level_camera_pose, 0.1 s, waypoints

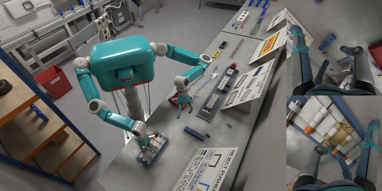R -79 966 371, 13 98 -12, -62 -1 -79, 10, tips 0 -11 123, 94 0 110, 0 12 124, -94 0 111. L 191 851 559, 13 91 -38, -77 34 54, 44, tips 0 29 123, 92 0 112, 0 -29 123, -90 0 114. Camera 995, -8 76 64, 99 11 0
R480741343513598488438499421010t500500500i500500500m500500500r500500500 L548713390513591462423534554044t500500500i500500500m500500500r500500500

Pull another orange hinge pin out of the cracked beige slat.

R481742343513598488438499421000t500503500i502500498m500496498r498500498 L548713390514591461424535555044i503500497m500499500r496500496
